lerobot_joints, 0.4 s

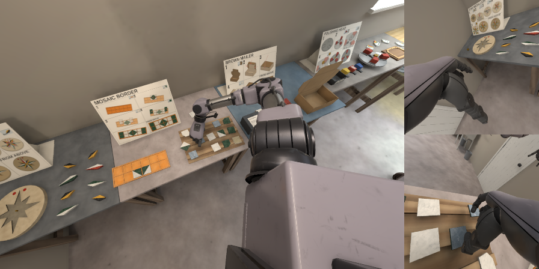R joints -28 64 102 100 -64 -93, 265 -447 67, 1 0 -100, 4 100 0, 31, tips 15 15 110, 24 78 111, 5 43 74, -11 40 66, -27 38 59. L joints 27 -1 109 -1 -99 0, 563 266 289, 0 0 -100, -100 0 0, 72, tips 15 12 123, 26 -105 125, 5 -44 74, -11 -40 66, -27 -38 60. Torso joints 573. Base. Head -78 61. Camera 173 -64 848, 10 -47 -88, -98 -20 0
{"right_j1.pos": -27.5, "right_j2.pos": 64.3, "right_j3.pos": 102.0, "right_j4.pos": 99.5, "right_j5.pos": -63.8, "right_j6.pos": -93.1, "right_grip.pos": 33, "right_thumb_x.pos": 15.1, "right_thumb_y.pos": 14.6, "right_thumb_z.pos": 109.9, "right_index_x.pos": 23.7, "right_index_y.pos": 78.4, "right_index_z.pos": 111.2, "right_middle_x.pos": 5.0, "right_middle_y.pos": 43.3, "right_middle_z.pos": 74.1, "right_ring_x.pos": -11.3, "right_ring_y.pos": 40.1, "right_ring_z.pos": 65.7, "right_little_x.pos": -27.1, "right_little_y.pos": 37.7, "right_little_z.pos": 59.5, "left_j1.pos": 27.0, "left_j2.pos": -0.8, "left_j3.pos": 109.2, "left_j4.pos": -0.7, "left_j5.pos": -99.2, "left_j6.pos": -0.2, "left_grip.pos": 75, "left_thumb_x.pos": 15.0, "left_thumb_y.pos": 12.3, "left_thumb_z.pos": 123.0, "left_index_x.pos": 25.9, "left_index_y.pos": -105.2, "left_index_z.pos": 124.5, "left_middle_x.pos": 5.0, "left_middle_y.pos": -43.5, "left_middle_z.pos": 74.3, "left_ring_x.pos": -11.3, "left_ring_y.pos": -40.0, "left_ring_z.pos": 66.1, "left_little_x.pos": -27.0, "left_little_y.pos": -37.6, "left_little_z.pos": 60.0, "t1.pos": 573.1, "forward.pos": 0.0, "left.pos": 0.0, "turn_left.pos": 0.0, "pan.pos": -78.4, "tilt.pos": 61.1}

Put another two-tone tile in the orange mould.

{"right_j1.pos": -41.7, "right_j2.pos": 78.3, "right_j3.pos": 95.9, "right_j4.pos": 115.3, "right_j5.pos": -62.5, "right_j6.pos": -122.3, "right_grip.pos": 32, "right_thumb_x.pos": 15.1, "right_thumb_y.pos": 14.8, "right_thumb_z.pos": 109.9, "right_index_x.pos": 23.4, "right_index_y.pos": 79.0, "right_index_z.pos": 111.0, "right_middle_x.pos": 5.0, "right_middle_y.pos": 43.4, "right_middle_z.pos": 73.8, "right_ring_x.pos": -11.5, "right_ring_y.pos": 40.3, "right_ring_z.pos": 65.0, "right_little_x.pos": -27.1, "right_little_y.pos": 37.7, "right_little_z.pos": 59.6, "left_j1.pos": 26.9, "left_j2.pos": -0.8, "left_j3.pos": 109.2, "left_j4.pos": -0.8, "left_j5.pos": -99.2, "left_j6.pos": -0.3, "left_grip.pos": 75, "left_thumb_x.pos": 15.0, "left_thumb_y.pos": 12.0, "left_thumb_z.pos": 123.1, "left_index_x.pos": 25.9, "left_index_y.pos": -104.4, "left_index_z.pos": 124.4, "left_middle_x.pos": 5.0, "left_middle_y.pos": -43.8, "left_middle_z.pos": 74.6, "left_ring_x.pos": -11.2, "left_ring_y.pos": -40.2, "left_ring_z.pos": 66.5, "left_little_x.pos": -26.7, "left_little_y.pos": -37.7, "left_little_z.pos": 59.9, "t1.pos": 573.1, "forward.pos": 0.1, "left.pos": 0.1, "turn_left.pos": 0.0, "pan.pos": -78.3, "tilt.pos": 61.1}
